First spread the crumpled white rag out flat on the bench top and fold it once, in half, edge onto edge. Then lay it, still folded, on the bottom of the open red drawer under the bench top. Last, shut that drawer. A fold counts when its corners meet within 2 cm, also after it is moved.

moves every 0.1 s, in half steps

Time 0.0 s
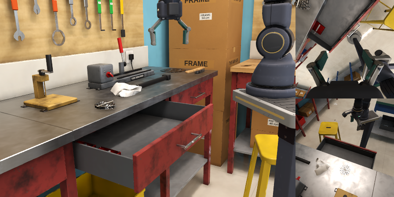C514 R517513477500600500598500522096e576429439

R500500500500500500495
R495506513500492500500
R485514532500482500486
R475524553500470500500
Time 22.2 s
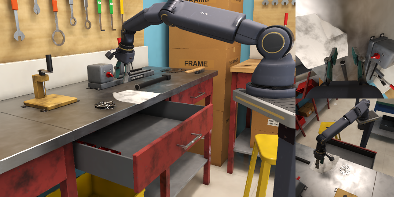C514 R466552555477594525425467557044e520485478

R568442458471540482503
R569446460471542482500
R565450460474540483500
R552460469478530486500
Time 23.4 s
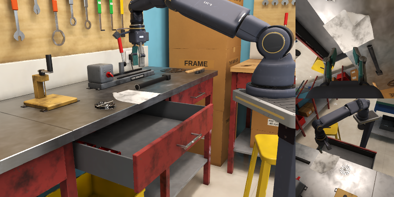C514 R487535542500600501448499586048e523476476

R486526503508462498500
R484532504510454498488
R485534506510450498500e494502493
R483534506510448500485
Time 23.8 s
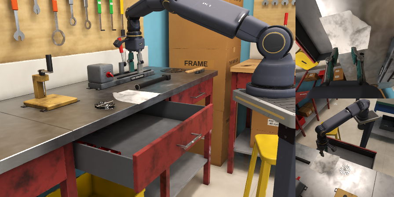C514 R484542543500600508422495562035e521477475

R483532506512448499500
R482534504512448497494
R483534506510448498500
R482534504510448498492
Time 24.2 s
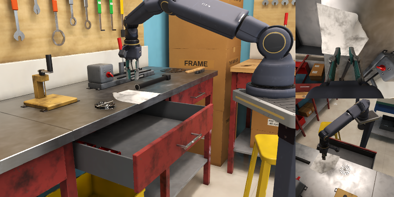C514 R480550544497599515404493525024e520479473

R483532506512448499500
R482534504510448500491e492508492
R484536504510452498500
R487538505510458498500
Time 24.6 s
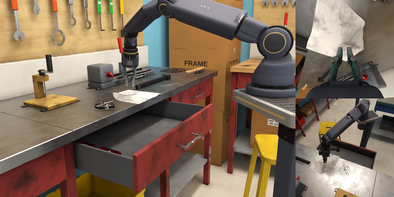C514 R476558545491597521401494487013e518481472

R489538505506470499500
R494542501504482499500
R498540500
R498534500500498502512
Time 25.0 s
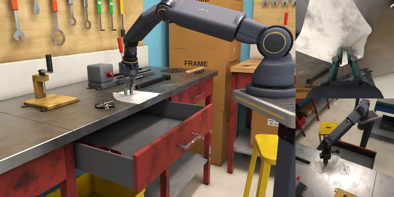C514 R475567546489597522403495475013e517484473

R496520499
R491504496500500500524
R488504492
R488504494500500500536
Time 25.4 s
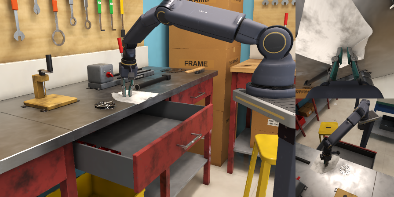C514 R473568545489597523403495475016e516486473

R488504494
R490506494500502500540
R490508494498502500534
R490510494498500500537
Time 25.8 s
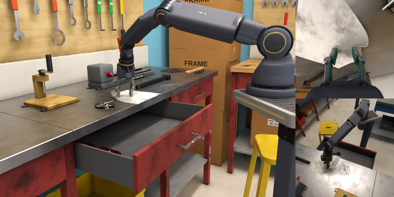C514 R470568544489597522403495475049e516488473

R490510494
R490512494500500500531
R490512494
R488508494
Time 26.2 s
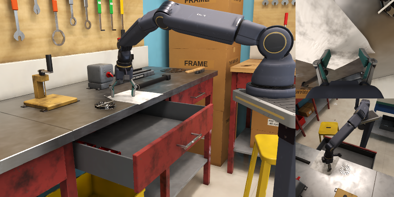C514 R468570543489597523403495475084e515490472

R484494493
R480476494
R482454494498502500500
R490440494498506500489
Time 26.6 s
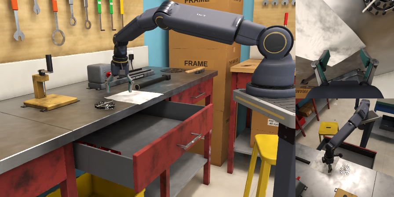C514 R465565542489597522403495475085e515490472

R516436490494520499500
R542440486487536499477
R558448485485546499500
R566454483485548499465
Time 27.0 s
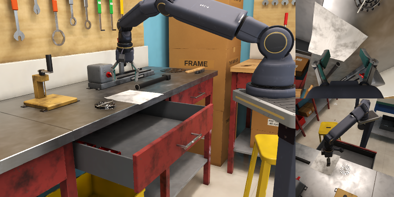C514 R474550538495599516400494504081e517480469

R568456482483550498500
R566456483483550498461
R564456483485548497500
R560460484485544497472
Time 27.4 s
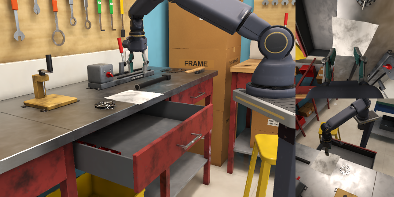C514 R487541535499600507407497537053e520470466

R547470489487534499500
R531480493492522500500
R516490496496512499500
hold
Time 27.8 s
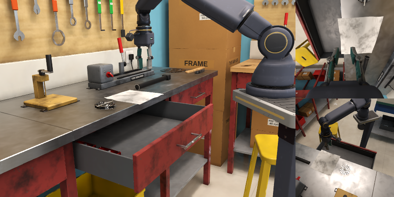C514 R494536533500600500416500554034e523466465

hold
R516514500503506505500
R535530500507514513500e517468484
R549546499511520520500
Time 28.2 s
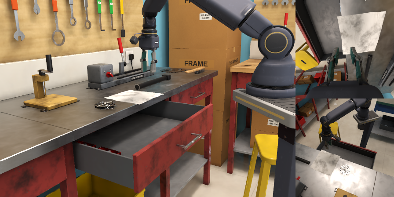C514 R499541533493600504420492560034e525463464

R559556499515520527500
R552558496520510534500e554446502
R541554493527500539500
R529542491528494533500
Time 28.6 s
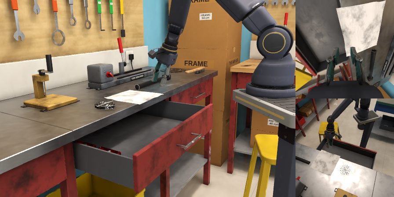C514 R509554532467592521430461560034e536452465

R519530494524490523500
R511524493521488520500e539492534
R509526494519488522500e510508526
R502530498523490528500
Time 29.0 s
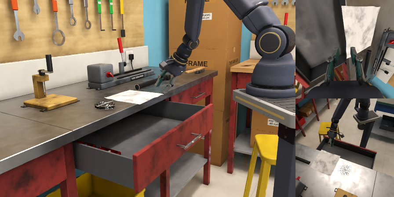C514 R512560530450581531434441547034e545449472

R499532504528494533500
R494532510528496533500
R487530513526498533500
R481526517518500527500
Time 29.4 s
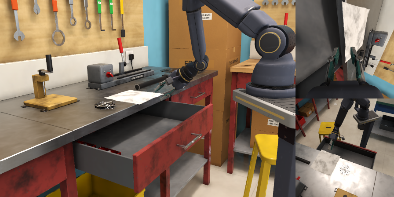C514 R510567532432559544451419532034e537462481

R475520518510500516500
R473516516506500509500
R473512516
R480506511
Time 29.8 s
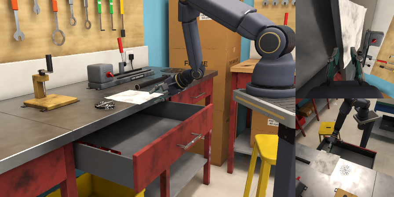C514 R504570536429553546456415528034e534470485

R491502504
hold
hold
hold
R498496500500500500485
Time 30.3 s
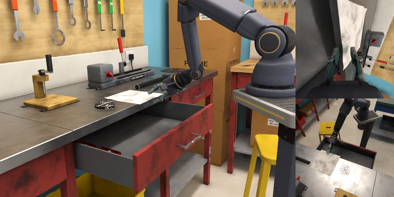C514 R503570536429553546455415528034e533471484

R498492502500500500466
R498494502
hold
hold
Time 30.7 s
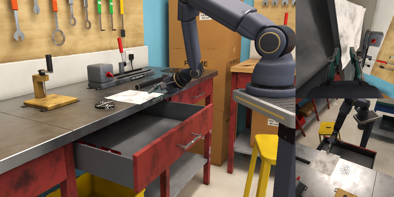C514 R503569536429553546455415528026e534470484

hold
hold
hold
hold
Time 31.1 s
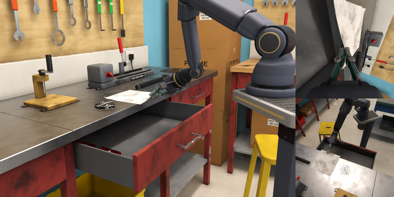C514 R503569536429553546456415528002e534470484

hold
hold
R500502500498500498500
R500500500494500493500
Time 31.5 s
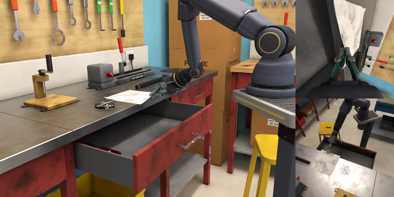C514 R503569536429554545455416529002e534470484

R498498500491500486500
R496496501487500478500
R496494501482500473500
R494494499481498470500
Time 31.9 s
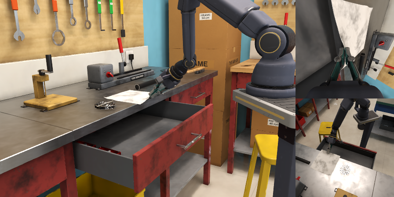C514 R502568537439570538442428538002e536463480

R496494501481498470500
R497494503483500471500
R497496505484500473500e514488499
R495496505484500475500e489500488
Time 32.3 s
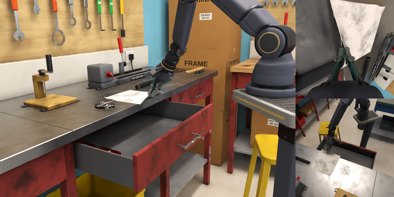C514 R501566537455585527428448546002e541458479

R495496505484500473500
R495498503483500471500
R496500501483502469500
R496500501481502470500
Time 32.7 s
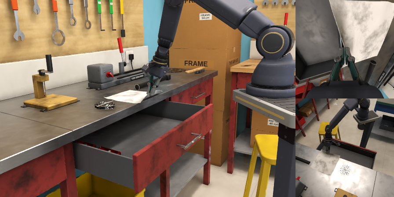C514 R500566538473595517420468551002e530463473

R497498503481500470500
R497496503481500470500
R495496503483502471500
R489494507487500478500
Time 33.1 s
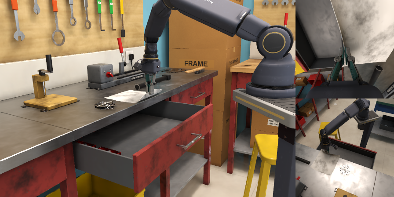C514 R498565539497600502416497554002e522475473

R482488510491500486500
R477482516493500489500
R471478517494500493500
R472478519
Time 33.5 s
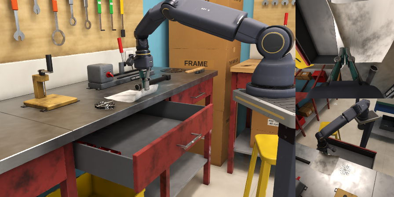C514 R493560543505600497416506554002e521483478

R470480519500500502500
R468482520505500503500
R466484520508500506500
R468486522508500508500
